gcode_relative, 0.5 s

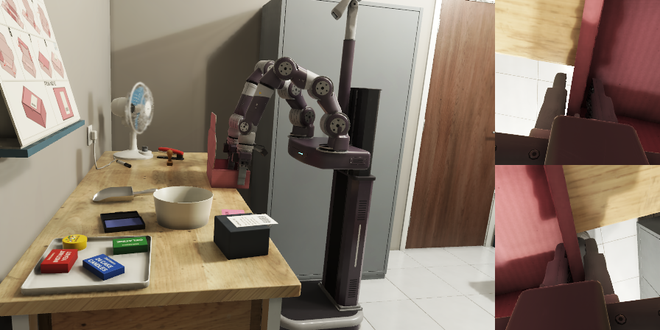R 432 -91 894, 8 -14 -99, -4 -99 14, 17. L 429 143 890, 11 12 -99, -5 -99 -13, 24. Base. Camera 756 1656 1281, -22 -95 -20, -97 22 6

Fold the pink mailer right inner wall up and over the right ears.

T1 G91 G1 X0.5 Y0.3 Z-0.2 A0.0 B0.0 C0.0 S39.7
T2 G91 G1 X0.5 Y0.3 Z-0.3 A0.0 B0.0 C0.0 S40.1
